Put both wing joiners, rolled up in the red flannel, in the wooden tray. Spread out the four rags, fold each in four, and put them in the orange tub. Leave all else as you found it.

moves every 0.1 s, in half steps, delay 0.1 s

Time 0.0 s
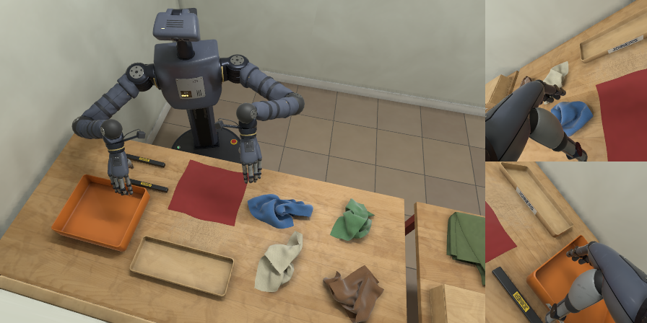C558 R384767394500600500511500401096t515488623i521606624m504606625r487607622l472604602e323760456 L499753398500600500489500599096t515512623i521394624m504394625r487393622l472396602e551743470

hold
R500496500 L500496500
R500486500e500486500 L500486500e500486500
R500472500e500472500 L500472500e500472500
R500460502e500460500 L500460502e500460500
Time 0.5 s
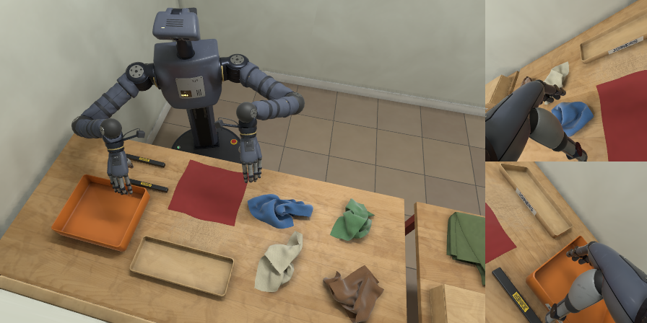C558 R384765394500600500511500401096t515488623i521606624m504606625r487607622l472604602e323759456 L499751398500600500489500599096t515512623i521394624m504394625r487393622l472396602e550741469

R500450502e502456498 L500450502e498456498
R500446500e502452498 L500446500e498452498
R500450500e502454498 L500450500e500452500
R500456500e500456500 L500456500e500456500
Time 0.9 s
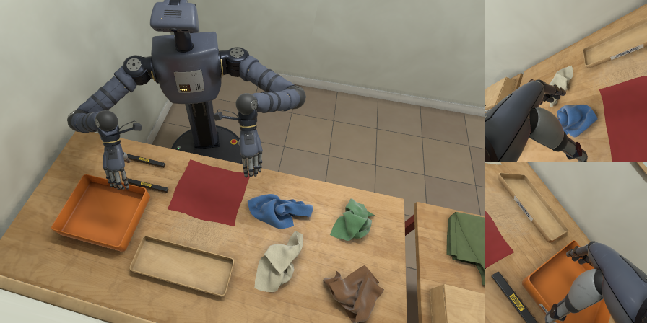C558 R384754394500600500511500401096t515488623i521606624m504606625r487607622l472604602e323750456 L500740398500600500489500599096t515512623i521394624m504394625r487393622l472396602e550732469

R500456500e500456500 L500456500e500456500
R500458500e500456500 L500458500e500456500
R500460500e500458500 L500460500e500458500
R500458500e500460500 L500458500e500460500
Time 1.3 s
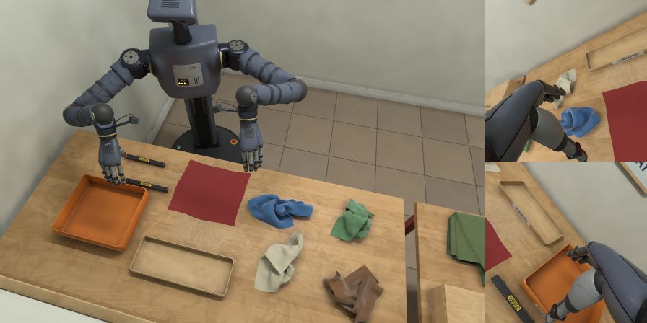C558 R384745394500600500511500401096t515488623i521606624m504606625r487607622l472604602e324740456 L500731398500600500489500599096t515512623i521394624m504394625r487393622l472396602e550722469

R500458500e500458500 L500458500e500460500
R500460500e500460500 L500460502e500460500
R500462500e498462502 L500462502e500462502
R500466500e498462504 L500466500e502462502
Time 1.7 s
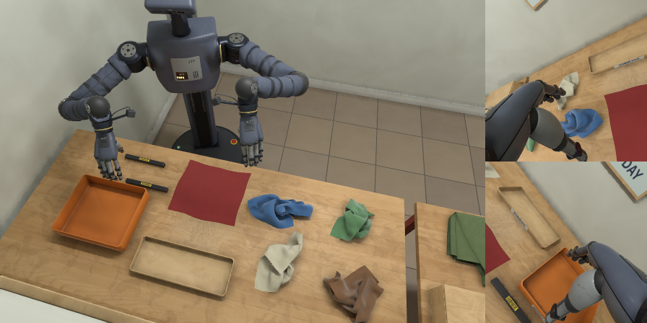C558 R384736394500600500511500401096t515488623i521606624m504606625r487607622l472604602e324731456 L499722398500600500489500599096t515512623i521394624m504394625r487393622l472396602e550714469

R500476502e496470504 L500476500e502470504
Re496488504
hold
hold
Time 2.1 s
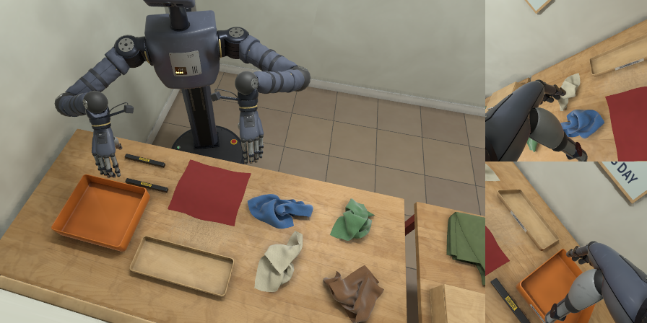C558 R384732394500600500511500401096t515488623i521606624m504606625r487607622l472604602e323726456 L500718398500600500489500599096t515512623i521394624m504394625r487393622l472396602e551708470

hold
R500498500 L500498500
R498498502t500504501i500496501m500496500r500496500l500497502 L496500500t500496501i500504501m500504500r500504500l500503502
R491502507500502500500t500511501i500489501m500488500r500488500l500491504 L482510502500502500500t500489501i500512501m500512500r500512500l500509505
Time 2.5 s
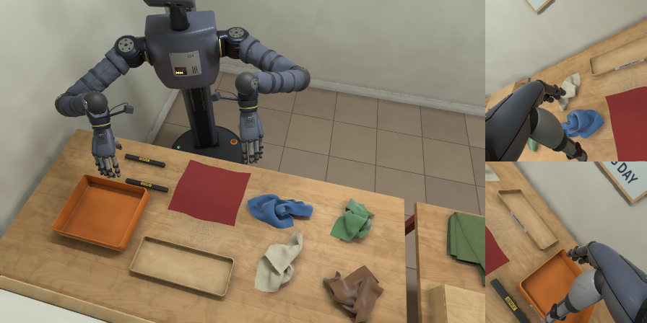C558 R384732394500600500511500401096t515488623i521605624m504606625r487607622l472604602e323726456 L499718398500600500489500599096t515512623i521395624m504394625r487393622l472396602e551708470

R481508516t500513503i500493502m500495500r500494500l500495503 L464522501500506500500t500489501i500513501m500512500r500512500
R472512523500504500500t500503500i500498500m500498500r500499500l501500500 L444532503500508500500t500487500i500511500m500512500r500512500l501509504
R466514527500506500500t500502500i500499500m500499500r500497500l500498501 L430536504500508500500t500488500i500511500m500512500r500512500l501510503
R463514531500506500500t501519501i500490501m500493500 L424540503500510500500t500488500i500511500m500512500r500512500l500510502
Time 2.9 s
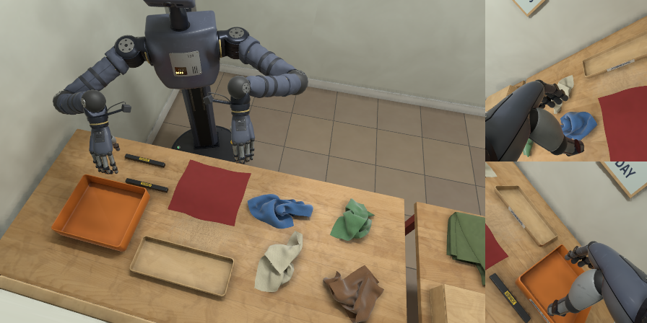C558 R379734398500600500508500400085t515498625i521597626m504599625r487599622l472600605e320726460 L490724398500600500493500600073t515497624i521410626m504409625r488408622l472407608e548710467

R461516534500506500500t500500499i500499500m500497500r500498500l500499501 L420544503500510500500t500487500i500511500m500512500r500512500l500512501
R461516534500506500500t500506500i500498500m500498500r500499500l500499500 L420546503500510500500t500499500i500502500m500504500r500506500l500506500
R461516532500506500500t500517498i500491500m500494500 L420546503500510500500t500489499i500505499m500503499r500505500l500505500
R461516532502506500500t500495499i500501499m500499500 L420546503500512500500t500499500i500504500m500503500r500503500
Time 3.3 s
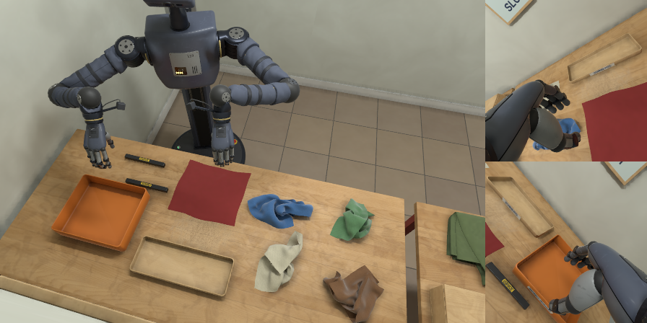C558 R371738404500600499504499400072t515506625i521593626m504594625r488596622l473595607e312726470 L473733399500600500501500600051t515487625i521420626m504420625r488421622l473419609e541714461

R461516534502506500500m500501500 L420546505498512500500t500497500i500505500m500505500r500504500l500503500e460514475
R461516534500506500500 L422546505498510500500t500498500i500501500m500500501e456516476
R461516534500506500500 L422544503500510502500t501480496i500509498m500504499e452520476
R459516532500506500500 L420544503500510502500t500498500i500501500m500502500l500501500
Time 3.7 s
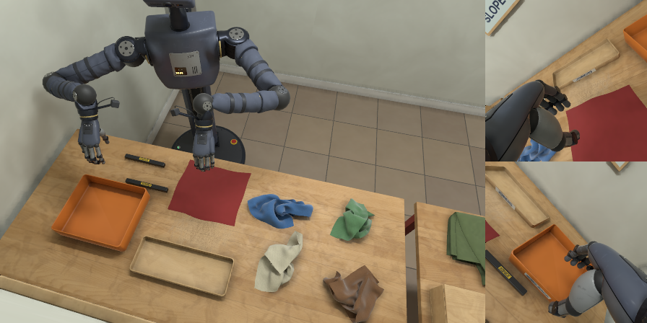C558 R362741411500600500499500400078t515501624i521594625m504594625r488595622l473592608e304722482 L456743399500600500509500600042t515481624i521425625m504423625r488425622l473422609e531718455

R461516532500506500500t500499500 L422544503500510500500t500494499i500504500m500504499
R461516534500506500500 L422546503500510500500t499509502i500496501m500500501
R461516534500506500500 L422546505500510500500m500499500
R461516534500506500500 L420546505498510500500
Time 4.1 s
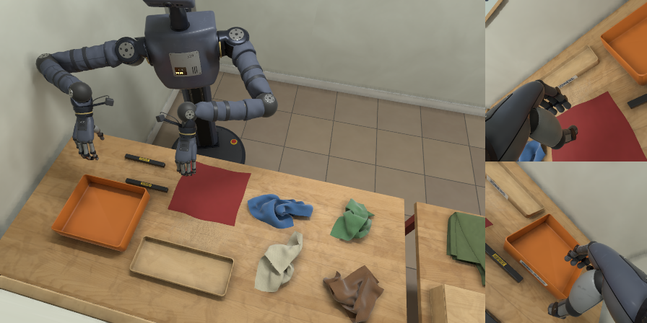C558 R354745418500600500495500400080t515499624i521594625m504594625r488595622l473592608e298711498 L439753400500600501517499599035t515476624i521428625m504426625r488425622l472423609e519723450

R461514534500506500500 L422546505498510502500
R461516534502506498500 L424552505500510502500e447520493
R461516532500506500500 L428556504500506500500
R461516532500506500500 L432560506498504500500
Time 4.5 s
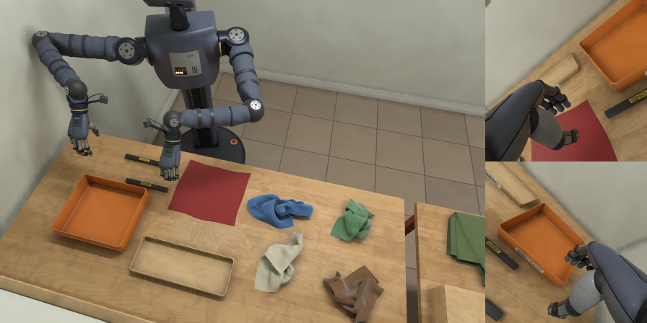C558 R345749426500600500490500400080t515499624i521594625m504594625r488595622l473592608e298696512 L422764401500600500524500597040t515480625i521426625m504425625r488425622l472423609e507728448

R461516534500506500500 L436562508
R464514529 L444560507
R470512525500504500500 L452552506
R478510520500504500500 L464542505e470502501
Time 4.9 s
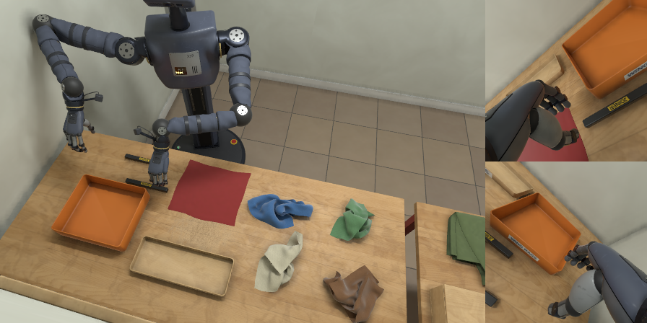C558 R337752432500600500487500401080t515499624i521594625m504594625r488595622l473592608e300685524 L409777402500600500525500597040t515480625i521426625m504425625r488425622l472423609e495734448

R483506516500504500500 L476530504e479484494
R491504509 L488514503
hold
hold
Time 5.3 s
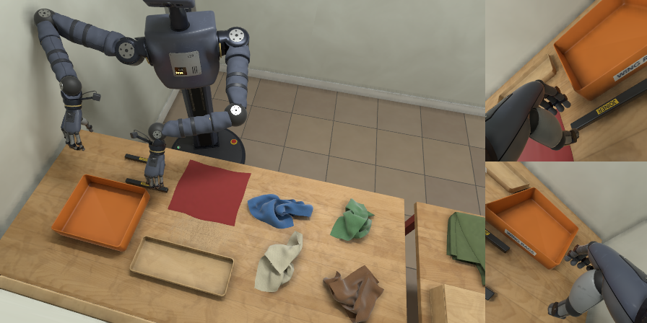C558 R334754435500600500485500401080t515499624i521594625m504594625r488595622l473592608e302682528 L405782403500600500525500597040t515480625i521426625m504425625r488425622l472423609e490733448

L500500500
L500502500
L500512500
L500526500
L500542498
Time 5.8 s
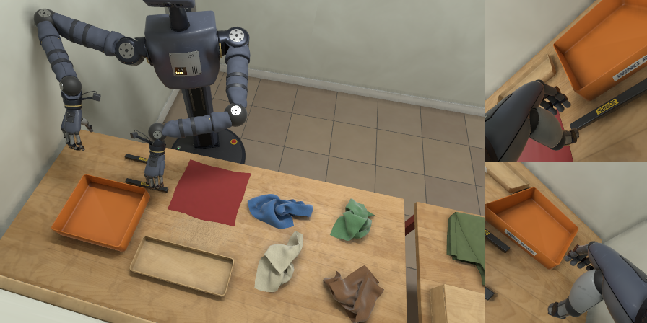C558 R334754435500600500485500401080t515499624i521594625m504594625r488595622l473592608e302682528 L404783403500600500525500597040t515480625i521426625m504425625r488425622l472423609e490734448

L500552498
L500556500502500500500
L500552498e495520508
L502542498e497514506
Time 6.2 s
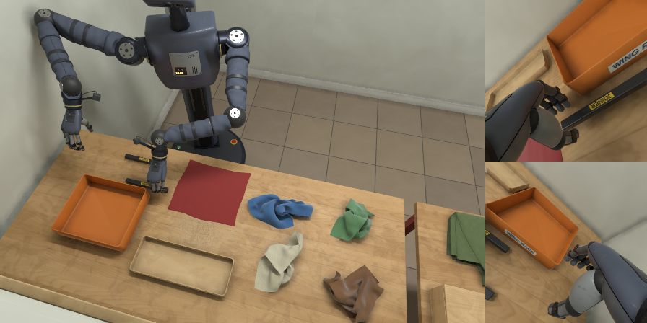C558 R334754435500600500485500401080t515499624i521594625m504594625r488595622l473592608e302682528 L404794402500600500525500597040t515480625i521426625m504425625r488425622l472423609e488739450

L502528500e498510504
L500514500
L500504500
hold
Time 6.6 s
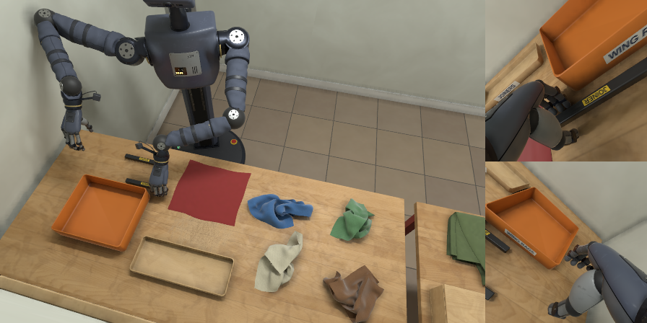C558 R334754435500600500485500401080t515499624i521594625m504594625r488595622l473592608e302682528 L404800402500600501525499597040t515480625i521426625m504425625r488425622l472423609e488742451

hold
Lt500495500i500504500m500504500r500504500l500504500
Lt500494500i500505500r500505500
Lt500494500i500505500m500504500r500505500l500505500
Lt500495500i500505500m500504500r500505500l500505500
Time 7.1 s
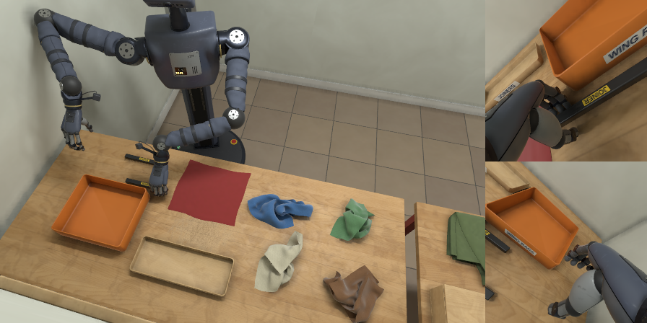C558 R334754435500600500485500401080t515499624i521594625m504594625r488595622l473592608e302682528 L404800402500600500525500597033t515476625i521429625m504428625r488429622l472426609e488742451

Lt500495500i500505500m500504500r500505500l500505500
Lt500495500i500505500m500504500r500505500l500505500
Lt500495500i500505500m500504500r500505500l500505500
Lt500495500i500505500m500504501r500505500l500505500
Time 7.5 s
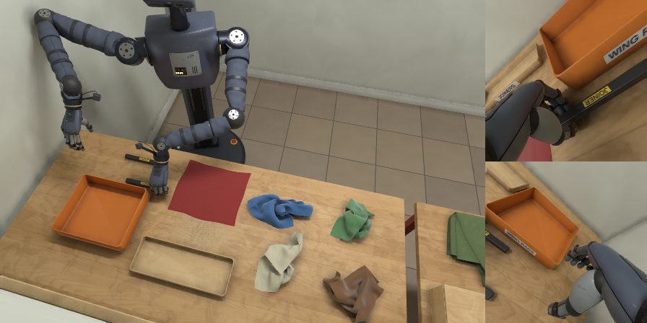C558 R334754435500600500485500401080t515499624i521594625m504594625r488595622l473592608e302682528 L404800402500600500525500597021t515470625i521435626m504433625r488435622l472432609e488742451

Lt500499500i500501500m500504501r500505500l500505500
Lm500505500r500500499l500505500
Lm500506499r500499499l500506500
Lt501491498i500505499m500502499r500502499l500503500
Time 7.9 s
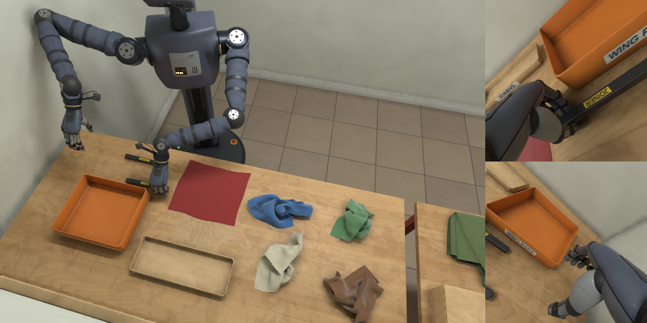C558 R334754435500600500485500401080t515499624i521594625m504594625r488595622l473592608e302682528 L404800402500600500525500597018t515470625i521437626m504438626r487438622l472439609e488742451

Lt502480494i500510497m500504498r500501500
Lt503470488i499514495m500506496r500502499
Lt503469487i499515494m500508496r500503499
Li499516494
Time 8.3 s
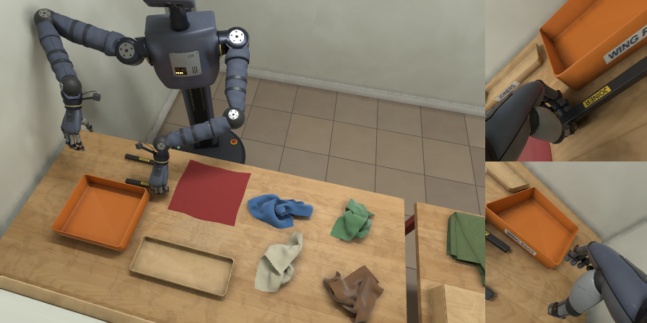C558 R334754435500600500485500401080t515499624i521594625m504594625r488595622l473592608e302682528 L404800402500600500525500597015t515468625i521438626m504438626r487438621l472442609e488742451

Lt503472488m501509496
hold
Lt502472488
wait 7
L497490508
L493482517500502500500
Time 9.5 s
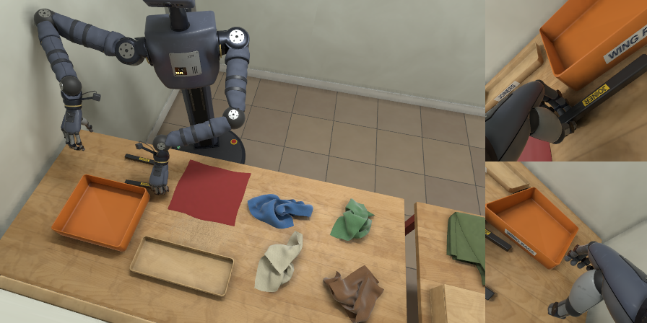C558 R334754435500600500485500401080t515499624i521594625m504594625r488595622l473592608e302682528 L404800402500600501525499597014t515467624i521437625m504438625r487438621l472442609e488742451

L489484529498504500500
L483490540
L478494548500504500500
L476496550t501472489i500517494m500509497r501504499
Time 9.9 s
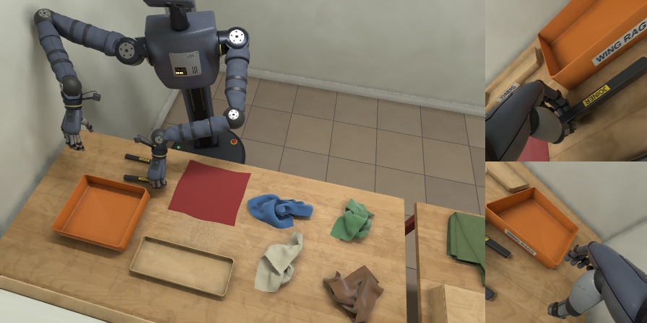C558 R334754435500600500485500401080t515499624i521594625m504594625r488595622l473592608e302682528 L401797409500600500527500596014t516467624i521437625m504438625r487439621l472442609e488742451

L476500550500504500500
L478500548500506500500
L480504544
L483508538502504502500e489526515
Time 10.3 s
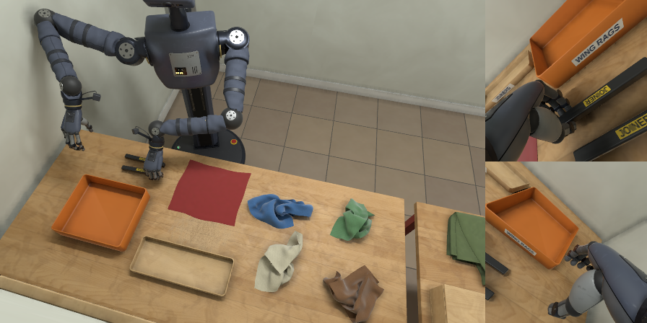C558 R334754435500600500485500401080t515499624i521594625m504594625r488595622l473592608e302682528 L396797420500600499530501595014t515467625i522438626m504438625r488439621l472442609e485744452

L488512527e493528517
L493512517
L497508508
hold
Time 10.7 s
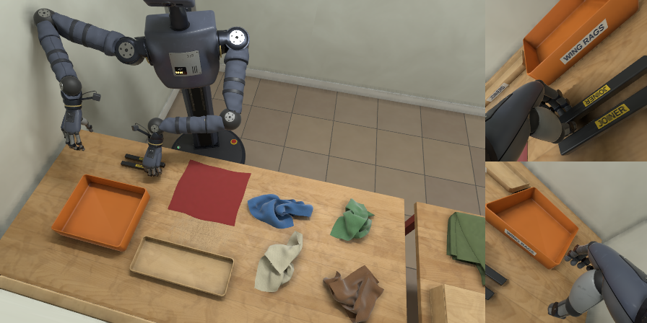C558 R334754435500600500485500401080t515499624i521594625m504594625r488595622l473592608e302682528 L394800425500600500531500595014t515467625i522438625m504438626r488439621l472442609e483748455

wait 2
Lt500485495i499509497m500504498r500502499
Lt500501500i500501500m500501500r500501500
Lt500501500i500498500m500498500r500498500l500498500
Lt500502500i500497500m500497500r500497500l500497500
Lt500502500i500496500m500496500r500495500l500495500
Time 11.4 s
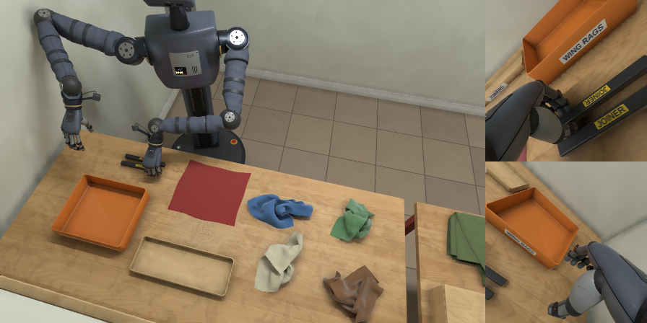C558 R334754435500600500485500401080t515499624i521594625m504594625r488595622l473592608e302682528 L394800425500600500531500595018t516470625i522437626m504437626r488438621l472441609e483749455

Lt500505500i500496500m500496500r500496500l500492500
Li500499500m500498500r500498500l500492500
Lt500502500
Lm500501500
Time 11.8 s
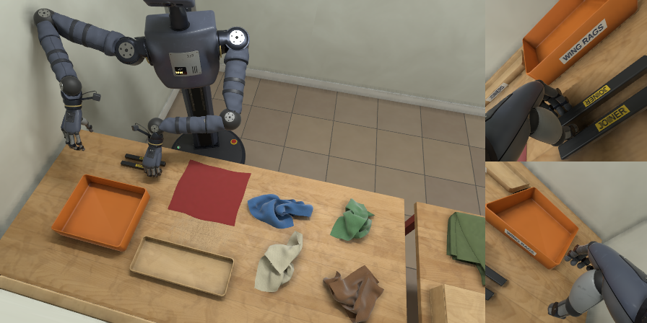C558 R334754435500600500485500401080t515499624i521594625m504594625r488595622l473592608e302682528 L394800425500600500531500595026t516473625i522432626m504433626r488433621l472433609e483748455

hold
hold
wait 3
L502482500
L506462497498498498500
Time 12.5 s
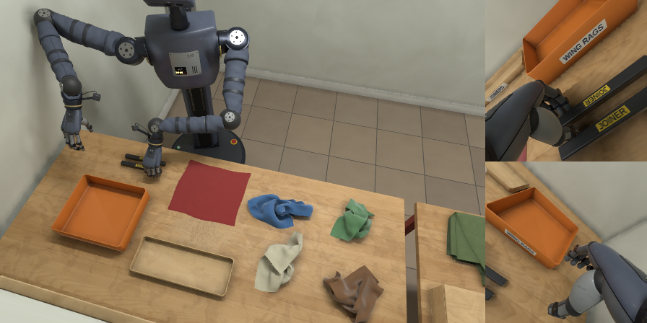C558 R334754435500600500485500401080t515499624i521594625m504594625r488595622l473592608e302682528 L394800425500600500531500595025t516473625i521433626m504434626r488433621l472431609e483748455

L519450488
L534448479500498500500
L552452469500496500500
L559458465500496500500e551472485
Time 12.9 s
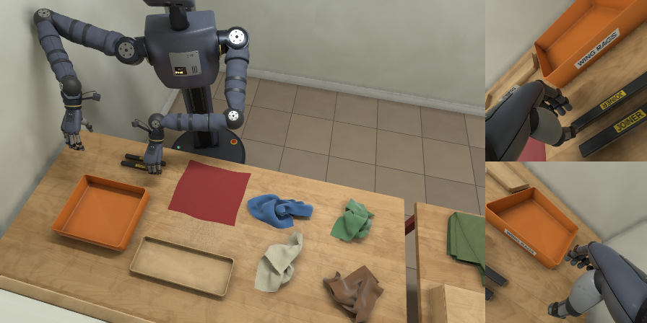C558 R334754435500600500485500401080t515499624i521594625m504594625r488595622l473592608e302682528 L399789422500600499530501595025t516473625i521433626m504434626r488433621l472431609e487745453

L563462464
L563462464502496500500
L563464464
L563464462500496500500
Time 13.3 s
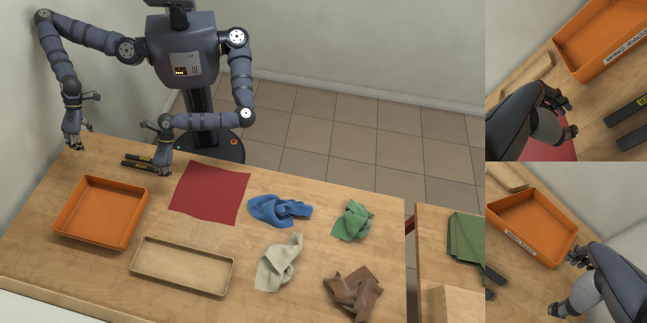C558 R334754435500600500485500401080t515499624i521594625m504594625r488595622l473592608e302682528 L413781414500600500527500596025t516473625i521433626m504434626r488433621l472431609e499740450

L557466467
L550472472500498500500
L538478477
L529484483500498500500
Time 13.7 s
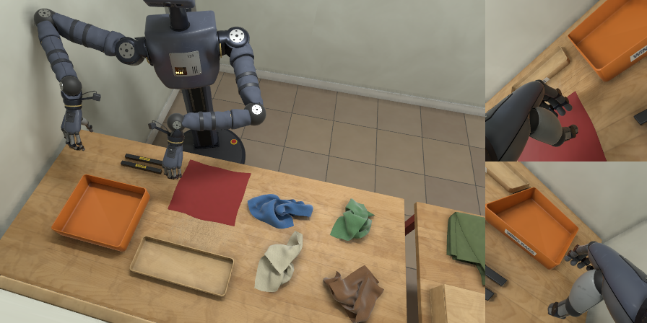C558 R334753435500600500485500401080t515499624i521594625m504594625r488595622l473592608e302682528 L425774407500600500525500597025t516473625i521433626m504434626r488433621l472431609e509736451

L515490493
hold
hold
hold
R510508497t500498500i500502500m500502500r500502500l499505498 L519500490t499504500i500496500m500495500r500495500l500495500e514490501
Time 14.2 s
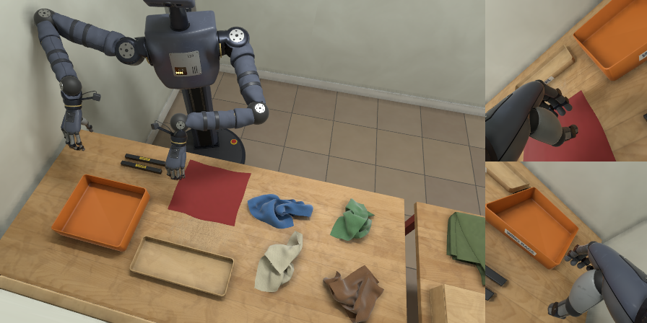C558 R334753435500600500485500401080t515499624i521594625m504594625r488595622l473592608e302682528 L427772406500600500525500597025t516473625i521433626m504434626r488433621l472431609e512735451

R522520496500502500500 L542496478
R532528495m500502500 L561494466
R538534495500504500500 L573492461
R542538494500504500500 L581492457
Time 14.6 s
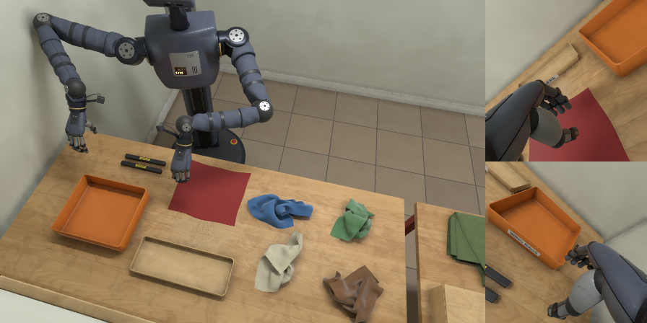C558 R338757434500600500484500401083t515497624i521596625m504596625r488597622l472596607e300685524 L435772402500600500525500597033t515477625i521429626m504429626r488429621l472426609e518733452

R541540492500504500500 L584490454
R541542492500504500500 L585492456
R544542494500504500500 L585490456e548480520
R544542494500504500500 L586492454e542482518
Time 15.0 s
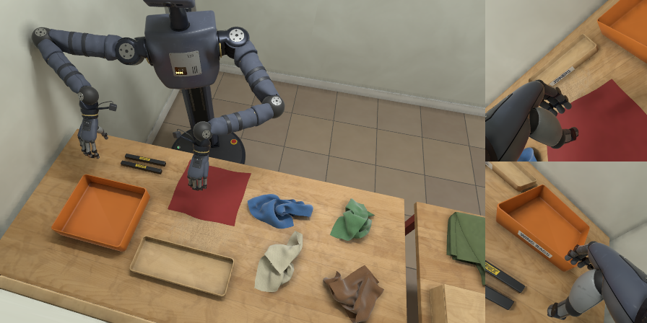C558 R347766433500600500481500402084t515497624i521596625m504596625r488597622l472596607e298695514 L453770392500600500525500597033t515477625i521429626m504429626r488429621l472426609e529731457

R544542494 L586490454
R544540494500504500500 L585492456
R544540494 L584490454
R544540496500504502500 L586492454500500498500
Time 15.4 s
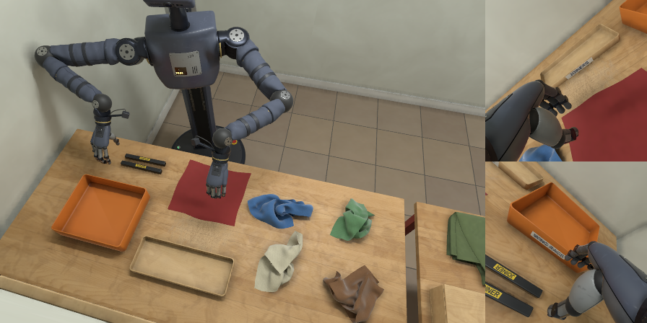C558 R356775431501600500478500403084t515497624i521596625m504596625r488597622l472596607e297708503 L471768382500600500525500597033t515477625i521429626m504429626r488429621l472426609e537728461

R544538498 L586490454
R546538502500502500500 L585490456
R547536504 L585492456500500500500
R549534506 L585490456e504484500
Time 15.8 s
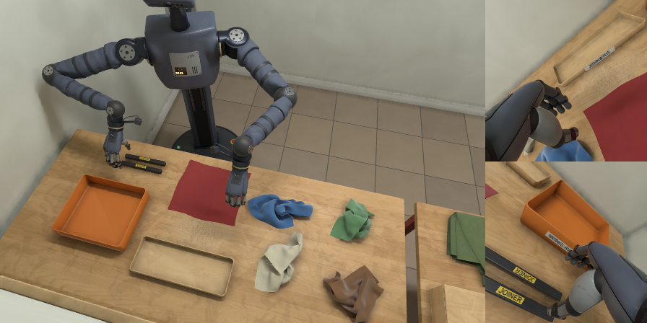C558 R366783431500600500476500403084t515497624i521596625m504596625r488597622l472596607e301723493 L490766373501600500525500597033t515477625i521429626m504429626r488429621l472426609e540726463

R549532508 L585490456e500482496
R545528510e527546467 L577492459
R539524509 L565494466
R531518505 L550492474
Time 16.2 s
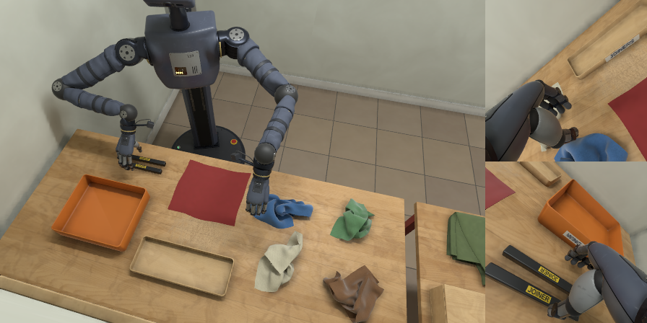C558 R376790433500600500475500403084t515497624i521596625m504596625r488597622l472596607e306735486 L507765364500600500525500597033t515477625i521429626m504429626r488429621l472426609e540723462

R523514506 L536496481
L519498490
R502502502
hold
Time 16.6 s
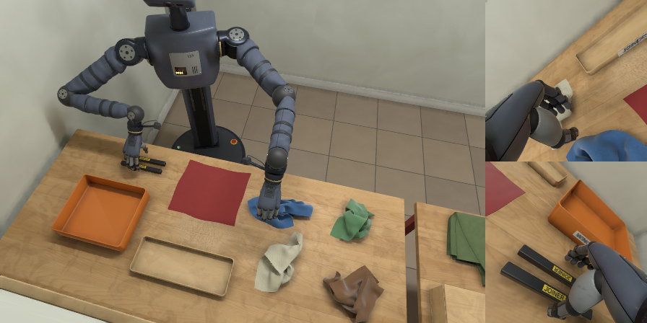C558 R381793433500600500475500403084t515497624i521596625m504596625r488597622l472596607e309740483 L516764359500600500525500597033t515477625i521429626m504429626r488429621l472426609e538722460

hold
R502514502
R502528504
R503536506
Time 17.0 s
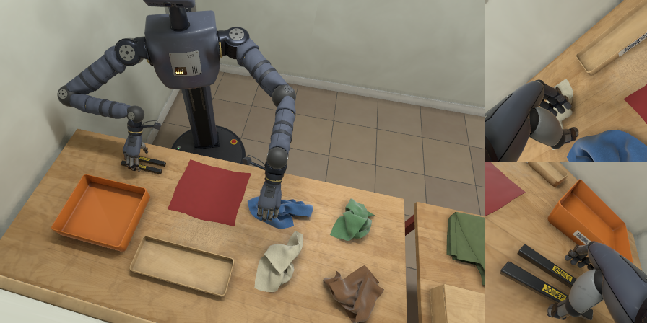C558 R381794434500600500475500403084t515497624i521596625m504596625r488597622l472596607e310741483 L516763359501600500525500597033t515477625i521429626m504429626r488429621l472426609e538722460

R502532504500502500500 L500500500
R502520504
hold
R500500500
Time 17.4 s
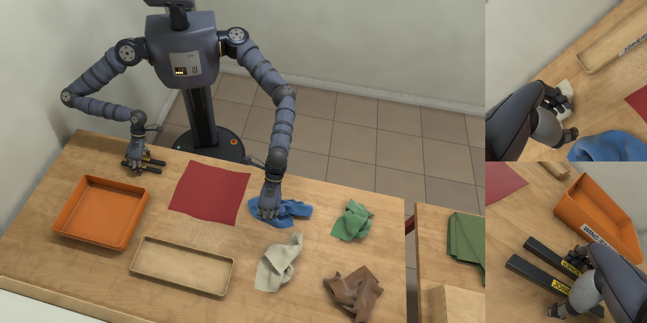C558 R381801435500600500475500403084t515497624i521596625m504596625r488597622l472596607e311744484 L516763359501600500525500597033t515477625i521429626m504429626r488429621l472426609e538722460

hold
Rt500505500i500496500m500496500r500496500l500496502
Rt500506500i500495500m500495500r500495500l500495502
Rt500506500i500495500m500495500r500495500l500495502
Rt500505500i500495500m500495500r500495500l500495501
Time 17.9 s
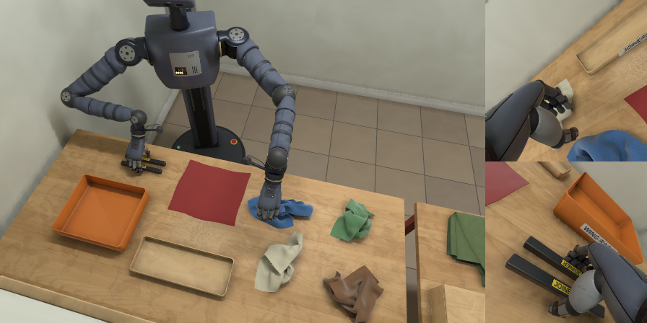C558 R381801434500600500475500403075t515502624i521592625m504592625r488593622l472591609e311744484 L516763359501600500525500597033t515477625i521429626m504429626r488429621l472426609e538722460

Rt500505500i500495500m500495500r500495500l500496500
Rt500505500i500495500m500495500r500495500l500496500
Rt500505500i500495500m500495500r500495500l500496500
Rt500505500i500495500m500495500r500495500l500495500
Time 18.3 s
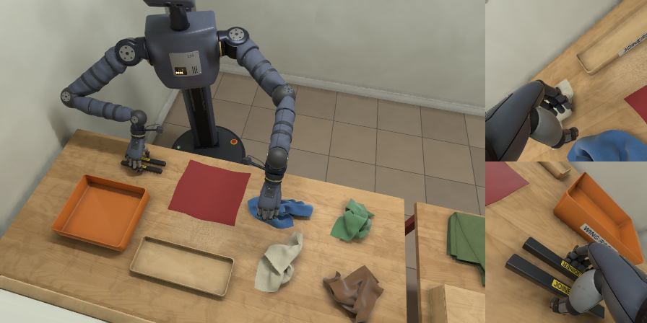C558 R381801434500600500475500403063t515508624i521586625m504586625r488587622l472585609e311744484 L516763359501600500525500597033t515477625i521429626m504429626r488429621l472426609e538722460

Rt500505500i500495500m500495500r500495500l500495500
Rt500504500i500495500m500495500r500495500l500496500
Rt500504500i500495500m500495500r500495500l500495500
Rt500504500i500495500m500495500r500495500l500495500
